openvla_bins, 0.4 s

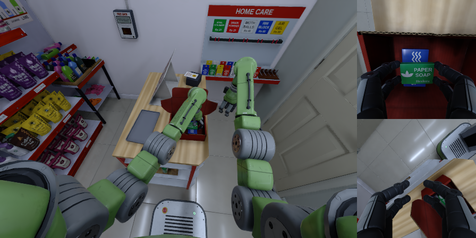R 272 -48 698, 1 62 78, -70 56 -43, 28, tips 19 -22 147, 18 22 146, -18 22 146, -18 -22 146. L 89 42 803, 0 62 79, -100 -6 5, 69, tips 19 43 147, 18 -41 147, -18 -40 146, -18 44 147. Base. Head 5 52. Camera 1577, 0 -62 -79

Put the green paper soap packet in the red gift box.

128 128 128 128 128 128 57 128 128 128 128 128 128 128 128 128 128 128 128 128 128 128 128 128 128 143 128 133 128 128 117 129 128 118 129 128 141 129 128 128 128 128 128
